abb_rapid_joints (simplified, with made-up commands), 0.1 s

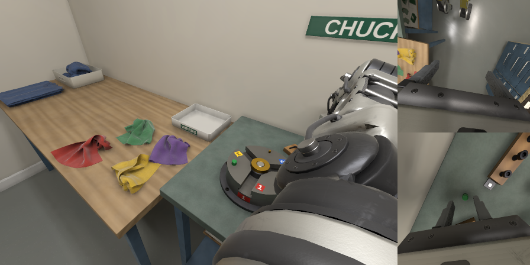R joints 41 97 -118 34 -21 58 51, 28 -800 903, -8 -8 -99, -72 70 0, 45. L joints 154 38 -118 95 138 -103 50, 357 188 1307, 0 0 -100, 0 100 0, 110. Torso joints 468. Base. Head -53 36. Camera 93 -70 1358, 49 -65 -58, -79 -61 0
T_ROB_R: MoveAbsJ [40.8,96.8,-117.6,34.2,-21.0,57.6,51.3], v10, fine, tool0;
T_ROB_R: g_MoveTo 44.9;
T_ROB_L: MoveAbsJ [153.6,38.0,-118.0,94.7,138.2,-102.7,49.8], v10, fine, tool0;
T_ROB_L: g_MoveTo 110.0;
Set_torso [468.4];
Set_base [0.0,0.0,0.0];
Set_head [-52.6,35.6];

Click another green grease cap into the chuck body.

T_ROB_R: MoveAbsJ [40.7,96.2,-119.4,33.3,-19.1,57.6,51.2], v80, fine, tool0;
Set_base [-0.1,0.0,0.0];
Set_head [-52.6,35.5];
